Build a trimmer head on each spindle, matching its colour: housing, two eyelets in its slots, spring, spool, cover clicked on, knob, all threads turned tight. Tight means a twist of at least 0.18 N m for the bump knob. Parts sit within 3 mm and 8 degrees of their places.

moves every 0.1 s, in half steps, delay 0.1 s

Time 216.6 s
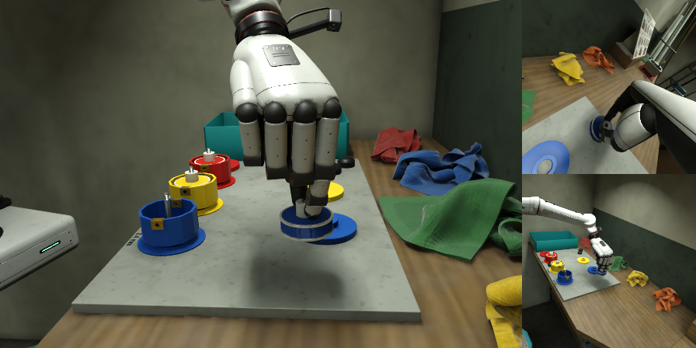C518 R506544366502600500524499403007t521545676i523584678m510562590r486560580l469559573e390462417

R418478545
R416480545
R416484545
R416486545
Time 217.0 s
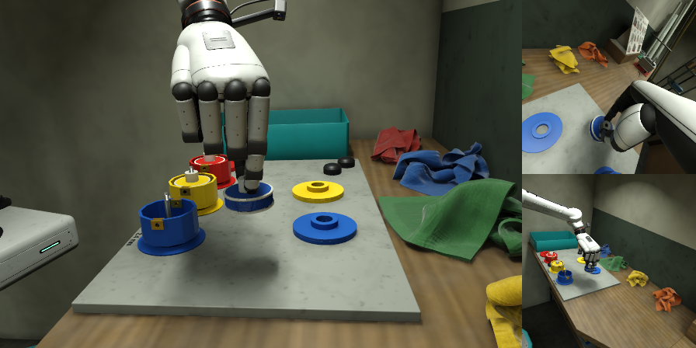C518 R491540375502600499524499403008t521545676i523584678m510564589r486560580l469559573e376456420

R416488545
R416490545
R426494542
R436500534
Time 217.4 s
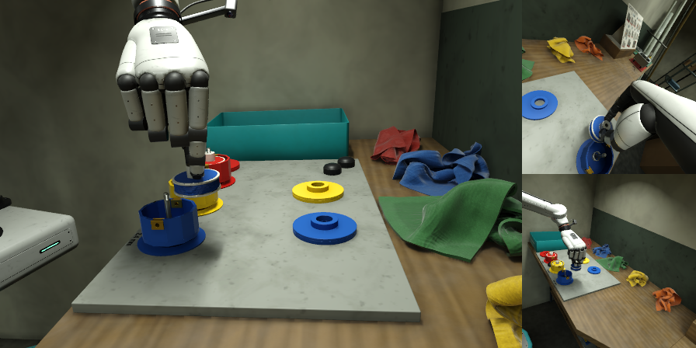C518 R473538385502600499524499403008t521545676i523584678m510564589r486560580l469559573e358451424

R453504525
R470508517
R485508506
R494504501
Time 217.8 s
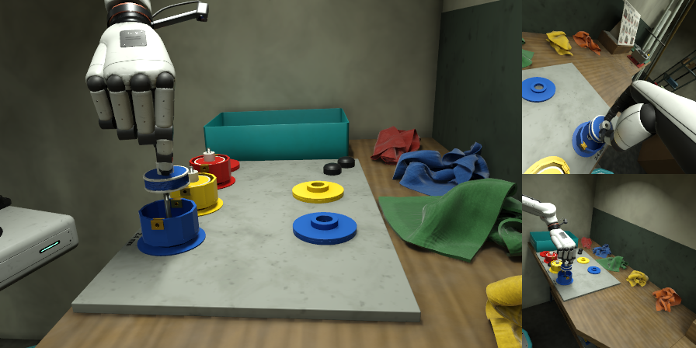C518 R462539391502600500524499403008t521545676i523584678m510564589r486560580l469559573e348451424

Rt502512497
hold
hold
hold
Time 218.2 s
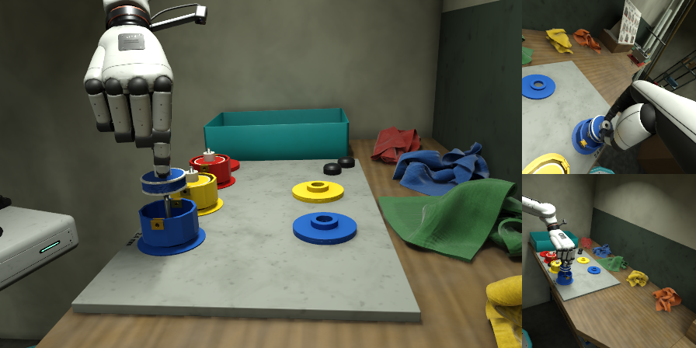C518 R461539391501600500524500403007t522545676i523585678m510564589r486560580l469559573e348451424

hold
hold
R498502500
R498506500
R498508500
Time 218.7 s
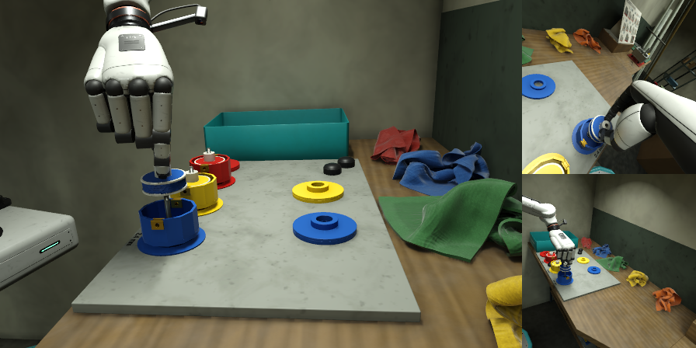C518 R461540392501600500524500403007t522545676i523585678m510564589r486560580l469559573e348451424

R500510500
R500508500
R498506500
R498502500498500498500
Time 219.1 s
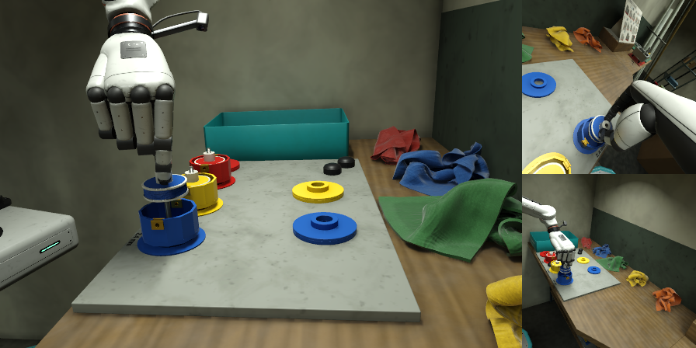C518 R461542392501600500524500403007t522545676i523585678m510564589r486560580l469559573e349451424

hold
hold
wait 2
R498504498
R498510498
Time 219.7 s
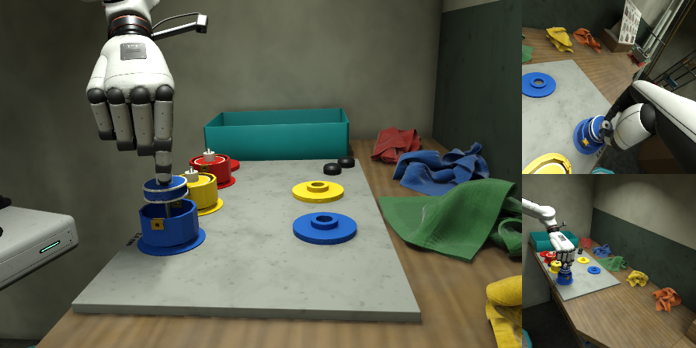C518 R461542392501600499524499403007t522545676i523585678m510564589r486560580l469559573e349451424

R498518498
R498524500
R500522500
R500516500
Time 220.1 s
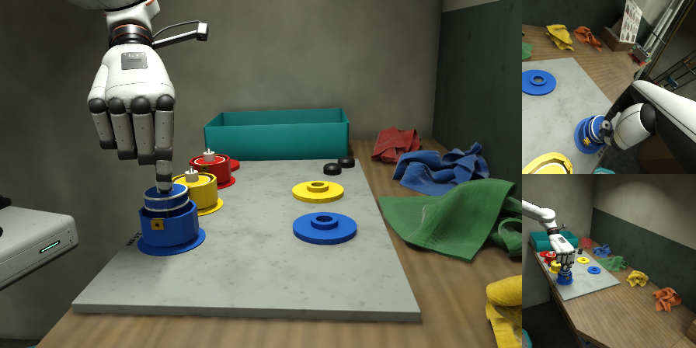C518 R461546392501600499524499403007t522545676i523585678m510564589r486560580l469559573e350451424

R498520498
R498524498
R498520500
R498512500
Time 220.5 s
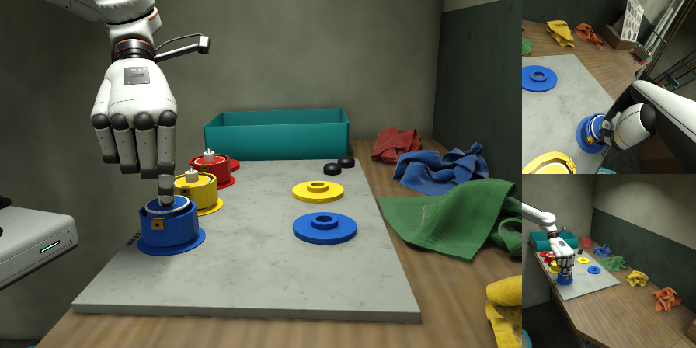C518 R461551392501600499524499403007t522545676i523585678m510564589r486560580l469559573e352451424

hold
R500502498
hold
hold
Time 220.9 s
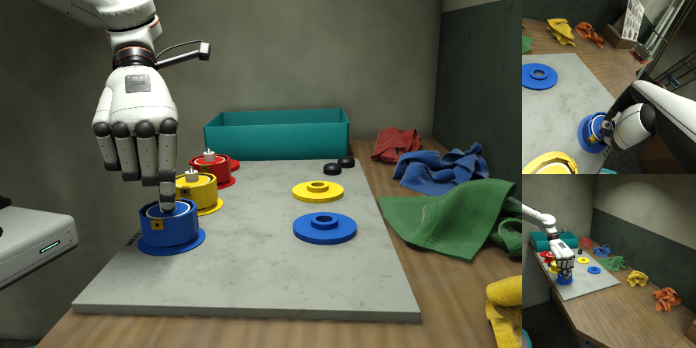C518 R462553392501600499524499403007t522545676i523584678m510564589r486560580l469559573e352451424

hold
Rt501506498i501494498
R498498500500498500500t499500500i500499500
Rt500499500i500501500
Rt500499500i500502500
Rt501498500i500502500
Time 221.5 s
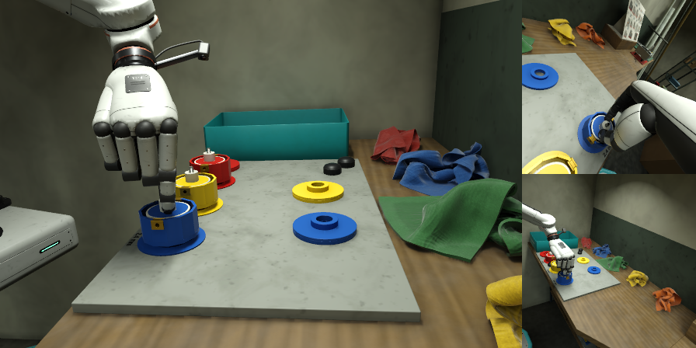C518 R461553392501600499525499403010t522543676i523586678m510564589r486560580l469559573e352451424

Rt500497500i499503500
Rt500492500i499510500m500499506r500499502l501498503
Rt499494500i499509500r500497509l501497505
Rm499498511l501497508
Rm499500506r500499504
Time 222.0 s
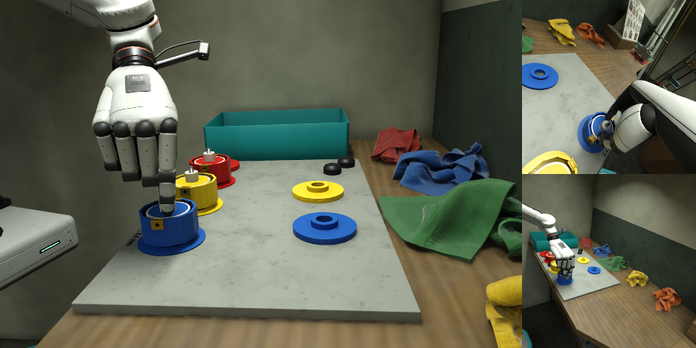C518 R461553392501600499525499403021t522537676i522595678m510563593r486559583l469557575e352451424

R498496498m499501506r500500503l500500504
R498482498m500500503r500500503l500500503
R504468501m500500503r500499504
R530462508m500500503r500500503l501500502
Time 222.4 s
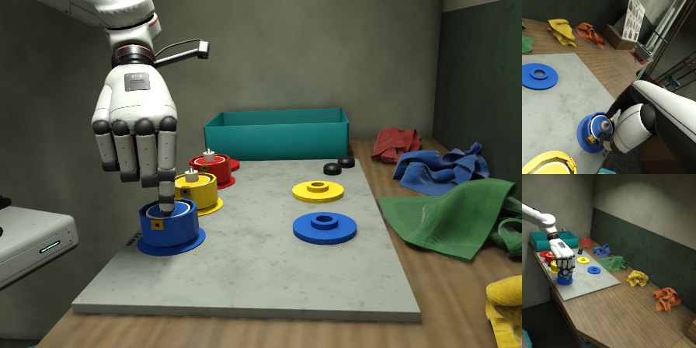C518 R461551392501600499524499403022t521536676i522597678m509562601r486557590l469556582e351451424

R555466516m500500503r500500503l501500502
R572482521m500500503
R574494523
R562502519
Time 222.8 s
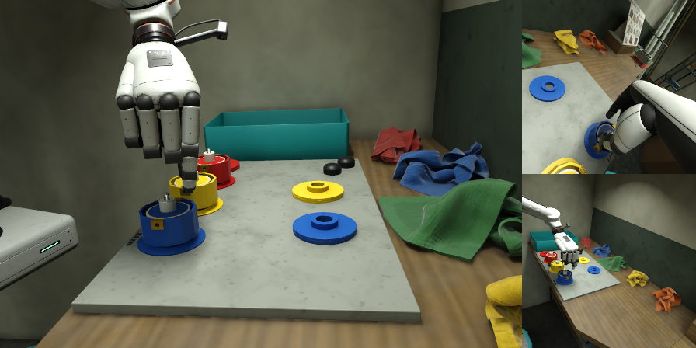C518 R472545395501600499524499403022t521536676i522597678m509562604r486557594l470556585e359451425

R542506512
R521506505
R506504501
R500500500
